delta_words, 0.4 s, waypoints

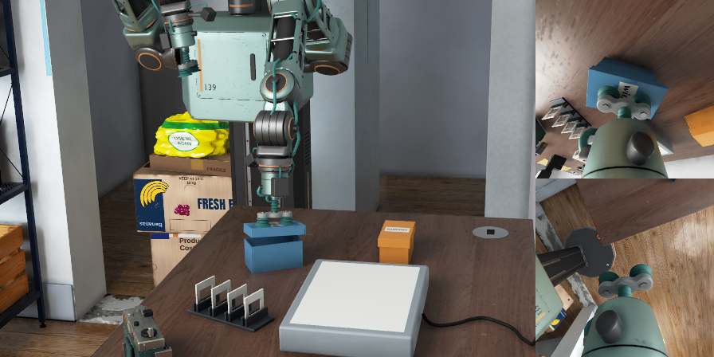R -183 316 1960, 15 99 -3, -33 2 -94, 40. L -5 573 1666, -3 99 -16, 96 8 28, 0. Camera 1386, -1 28 96, 100 3 0

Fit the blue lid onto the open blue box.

L left 3 down 7 near 3
